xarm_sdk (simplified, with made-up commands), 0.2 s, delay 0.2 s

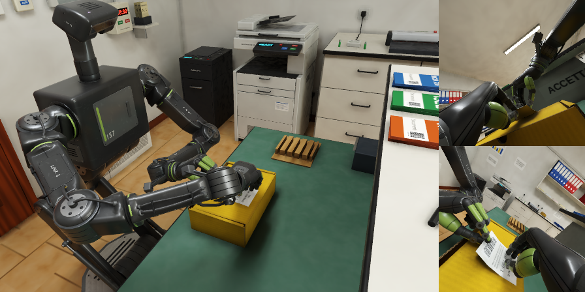R 527 -14 904, -8 34 -94, 1 94 34, 6, tips 15 36 124, 21 57 125, 4 57 125, -12 58 122, -27 61 109. L 453 -9 906, 94 1 -34, -34 -12 -93, 0, tips 16 -41 124, 17 -51 125, 6 -45 63, -10 -43 56, -22 -42 51. Base. Camera 798 -637 1460, -40 75 -52, 89 44 -5
right.set_servo_cartesian([526.6, -14.2, 903.6, 160.1, -4.3, -179.2])
right.set_gripper_position(56)
right.move_thumb(14.7, 35.9, 124.1)
right.move_index(20.9, 57.2, 125.2)
right.move_middle(4.1, 57.1, 125.0)
right.move_ring(-12.3, 58.2, 121.5)
right.move_little(-27.1, 60.5, 109.3)
left.set_servo_cartesian([453.3, -9.5, 906.1, -110.1, -6.4, -87.3])
left.set_gripper_position(0)
left.move_thumb(15.6, -41.0, 123.7)
left.move_index(17.2, -51.4, 125.2)
left.move_middle(6.3, -44.8, 62.6)
left.move_ring(-10.0, -43.1, 55.7)
left.move_little(-21.8, -41.6, 51.0)
base.move(0.0, 0.0, 0.0)

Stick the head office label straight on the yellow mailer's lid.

right.set_servo_cartesian([526.1, -14.7, 890.9, 160.0, -4.1, -179.3])
right.set_gripper_position(54)
right.move_thumb(14.3, 36.0, 124.2)
right.move_index(20.9, 57.4, 125.2)
right.move_middle(4.1, 57.2, 125.1)
right.move_ring(-12.4, 59.0, 121.6)
left.set_servo_cartesian([453.1, -10.0, 906.1, -110.1, -6.5, -87.3])
left.move_thumb(17.3, -50.0, 120.7)
left.move_index(18.7, -41.2, 120.4)
left.move_middle(6.3, -44.8, 62.5)
left.move_ring(-10.3, -42.6, 55.8)
left.move_little(-21.1, -40.8, 51.7)
base.move(-0.1, 0.0, 0.0)
